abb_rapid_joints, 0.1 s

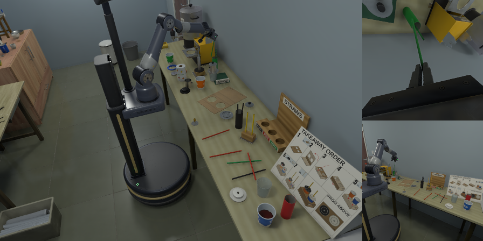R joints -23 44 64 40 31 -33, 677 335 1129, 52 57 -64, -56 79 25, 7. Torso joints 570. Base. Camera 14 -1531 1938, 13 76 -63, 96 -25 -11
MoveAbsJ [-22.5,44.2,64.0,39.8,30.6,-33.4], vmax, fine, tool0;
g_MoveTo 6.7;
Set_torso [569.5];
Set_base [0.0,0.0,0.0];

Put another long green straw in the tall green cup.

MoveAbsJ [-26.4,48.5,57.2,31.9,30.7,-32.3], vmax, fine, tool0;
g_MoveTo 8.1;
